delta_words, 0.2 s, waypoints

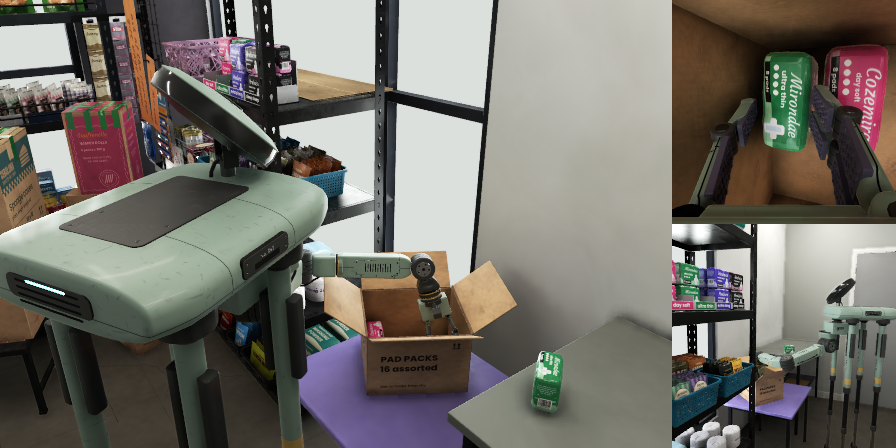R 299 977 1342, 28 93 -24, -96 28 -2, 52. Base. Camera 1641, -1 40 92, 100 2 0

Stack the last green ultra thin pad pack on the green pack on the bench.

R right 5 up 14 away 4 cw 1 tipleft 5 B500500500
